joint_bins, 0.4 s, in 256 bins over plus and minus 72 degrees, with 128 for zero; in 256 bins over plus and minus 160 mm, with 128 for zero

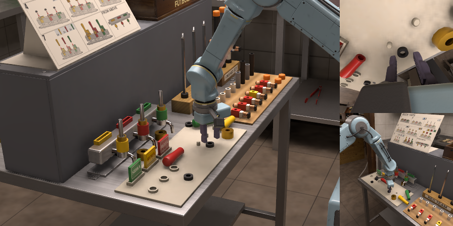R joints 8 51 -1 99 -8 35 13, 588 -79 39, 0 0 -100, -51 -86 0, 34. Torso joints 575. Base. Camera 8 1260 741, 42 -82 -39, -89 -44 -4

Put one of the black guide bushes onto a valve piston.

128 131 128 127 129 125 129 120 128 128 128 128
